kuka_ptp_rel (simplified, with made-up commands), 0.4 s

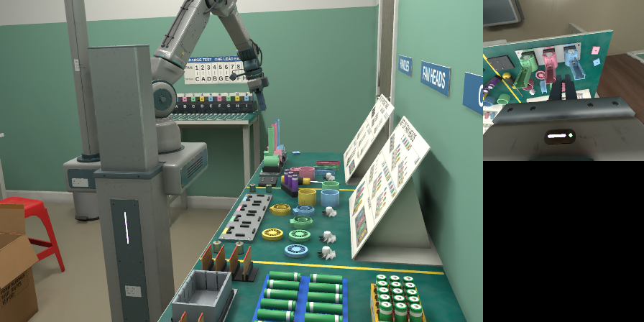R joints 44 29 25 103 -32 43 -90, 533 -262 1039, 10 -22 -97, 99 -1 10, 6. Torso joints 584. Base. Camera -1285 -548 1285, 95 20 -24, 20 -98 -4

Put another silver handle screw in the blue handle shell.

PTP_REL {A1 -6.54, A2 9.67, A3 -5.42, A4 -2.29, A5 -6.43, A6 -7.91, A7 8.25}
GRIP(0.0)
